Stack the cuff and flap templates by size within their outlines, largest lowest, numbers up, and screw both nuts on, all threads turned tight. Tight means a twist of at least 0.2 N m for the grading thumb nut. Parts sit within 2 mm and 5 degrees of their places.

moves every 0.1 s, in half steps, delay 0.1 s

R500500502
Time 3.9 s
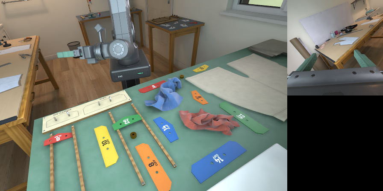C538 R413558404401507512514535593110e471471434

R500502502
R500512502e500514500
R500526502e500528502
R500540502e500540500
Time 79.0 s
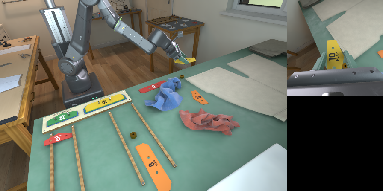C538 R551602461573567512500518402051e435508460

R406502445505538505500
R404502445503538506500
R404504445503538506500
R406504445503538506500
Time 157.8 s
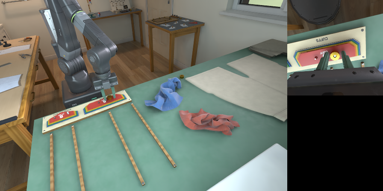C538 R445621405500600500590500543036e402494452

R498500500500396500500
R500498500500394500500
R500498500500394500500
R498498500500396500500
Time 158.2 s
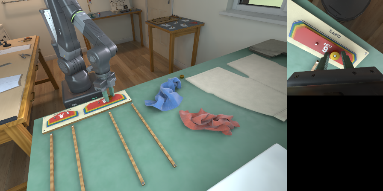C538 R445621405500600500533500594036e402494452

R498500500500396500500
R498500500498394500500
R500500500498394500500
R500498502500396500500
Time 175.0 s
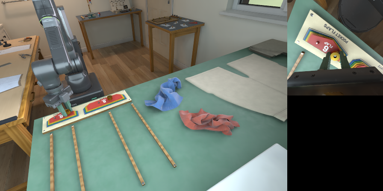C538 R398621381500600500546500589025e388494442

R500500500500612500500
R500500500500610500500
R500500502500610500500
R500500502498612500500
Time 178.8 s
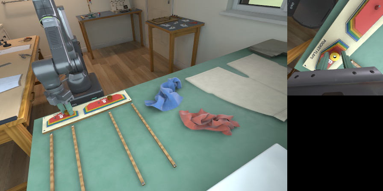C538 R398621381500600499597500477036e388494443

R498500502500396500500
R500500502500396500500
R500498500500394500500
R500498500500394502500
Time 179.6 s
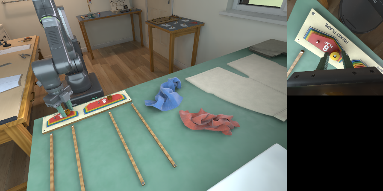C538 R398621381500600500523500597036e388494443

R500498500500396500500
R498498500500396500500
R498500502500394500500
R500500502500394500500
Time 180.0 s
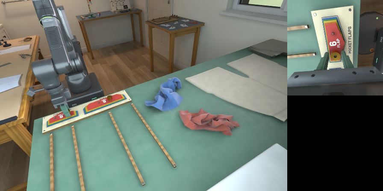C538 R398621381500600500448500585036e388494442

R500498500500396500500
R500498500500402500500
R500500502500438500500
R500500502
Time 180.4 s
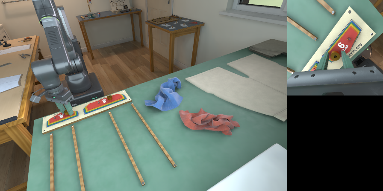C538 R398621381500600500403500525036e388494442

hold
R500498500500500500481
hold
hold
hold
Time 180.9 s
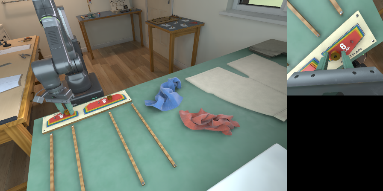C538 R398621381500600500401500515036e388494442

hold
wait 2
R500500500500500498490
hold
hold
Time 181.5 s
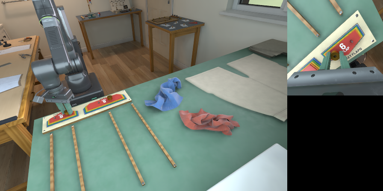C538 R398621381500600500401500515024e388494442

R500500500498544500500
R500500500498588500500
R500500500500604498500
R500500500500604500500
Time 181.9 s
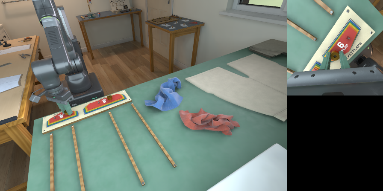C538 R398621381500600500411500545024e388494442

R500500500498604500500
R500500500498606500500
R500500500500606500500
R500500500500606500500
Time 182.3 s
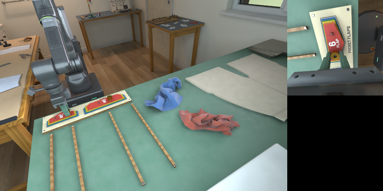C538 R398621381500600500469500595024e388494442

R500500500498604500500
R500500500498604500500
R500500500500606500500
R500500500500606500500
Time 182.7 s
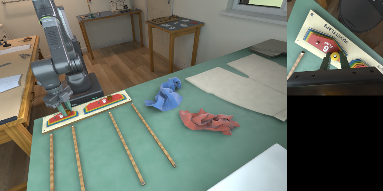C538 R398621381500600500545500589024e388494442

R500500500500606500500
R500500500500606500500
R500500500500604500500
R500500500500604500500
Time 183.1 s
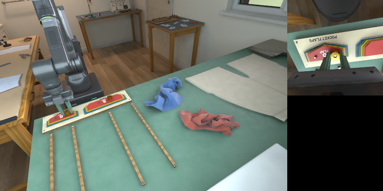C538 R398621381500600500595500531024e388494442

R500500500500606500500
R500500500500606500500
R500500500500604500500
R500500500500604500500
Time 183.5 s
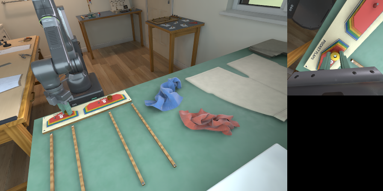C538 R398621381500600500589500455024e388494442

R500500500500606500500
R500500500500606500500
R500500500500606500500
R500500500500606500500
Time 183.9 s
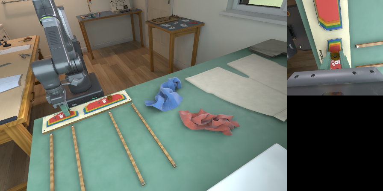C538 R398621381500600500531500405024e388494443

R500500500500604500500
R500500500500604500500
R500500500500606500500
R500500500500598500512
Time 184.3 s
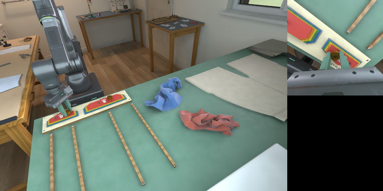C538 R398622381500600500455500411024e388494442

R500500500500562500500
hold
hold
R500500502500500500500
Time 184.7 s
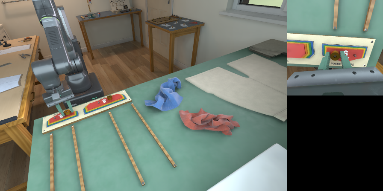C538 R398622381500600500419500441036e388494442

hold
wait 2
R500500500500456500500
R500498500500412500500
R500498500500396500500
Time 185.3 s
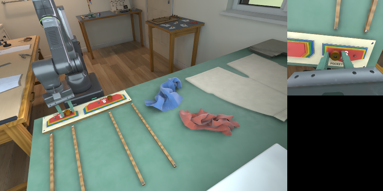C538 R398622381500600500427500432036e388494442

R500500502500396500500
R500500502500396500500
R500500502500394500500
R498498500500394500500
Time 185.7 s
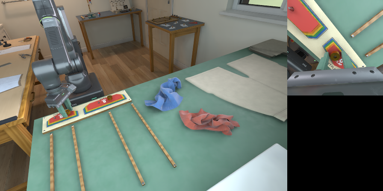C538 R398622381500600500496500400036e388494442

R498498500500396500500
R500498500500396500500
R500500502500394500500
R500500502500394500500
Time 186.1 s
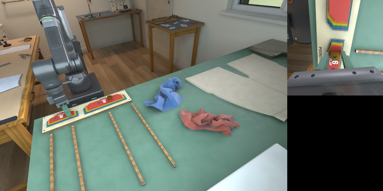C538 R398621381500600499568499426036e388494443

R500500500500396500500
R500498500500396500500
R500498502500394502500
R500498502500394502500
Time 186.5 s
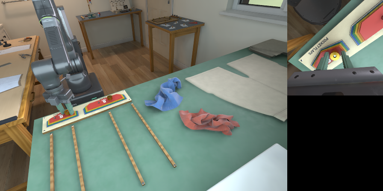C538 R398622381500600500600500496036e388494442

R500500500500396500500
R498500500500396500500
R498500500500396500500
R500498502500394500500
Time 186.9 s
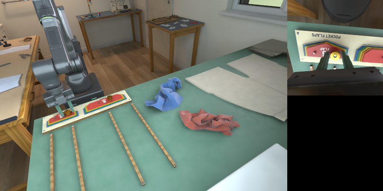C538 R398622381500600500574500568036e388494442

R500498502500394500500
R500500502500396500500
R500500500500396500500
R500500500500394500500
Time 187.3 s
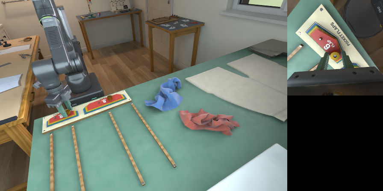C538 R398621381500600500504500600036e388494442

R500498500500394500500
R500498500500396500500
R500498500500396500500
R500500502500394500500
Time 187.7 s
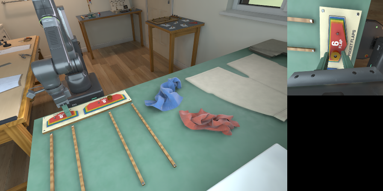C538 R398621381500600500432500574036e388494442

R500500502500402500500
R498500502500438500500
hold
hold
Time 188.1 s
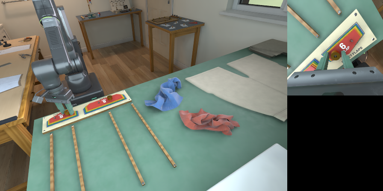C538 R398621381500600500401500517036e388494442

R500498500500500498481
hold
hold
hold
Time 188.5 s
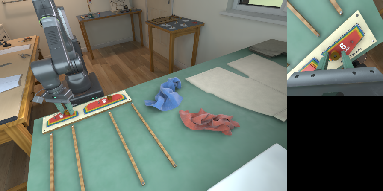C538 R398621381501600500401500515036e388494442

hold
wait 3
R500500500498500500490
R500500500498508500500
R500500500500544500500
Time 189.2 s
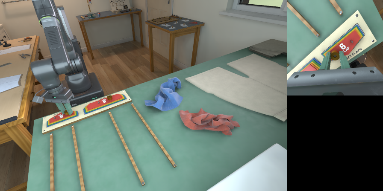C538 R398621381500600500401500516024e388494443

R500500500500584500500
R500500500500602500500
R500500500500604500500
R500500500500604500500
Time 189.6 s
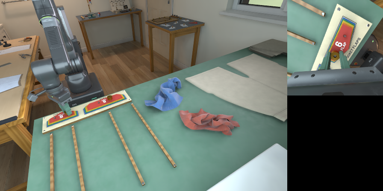C538 R398621381500600500422500562024e388494443

R500500500500606500500
R500500500500606500500
R500500500500606500500
R500500500500606500500
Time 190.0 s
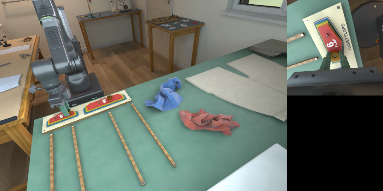C538 R398621381500600500489500599024e388494443

R500500500500604500500
R500500500500604500500
R500500500500606500500
R500500500500606500500
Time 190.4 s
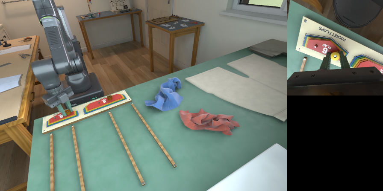C538 R398621381500600500562500578024e388494443

R500500500500606500500
R500500500500606500500
R500500500500604500500
R500500500500604500500
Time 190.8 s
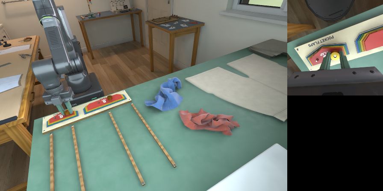C538 R398621381500600500599500511024e388494442

R500500500500606500500
R500500500500606500500
R500500500500606500500
R500500500500606500500
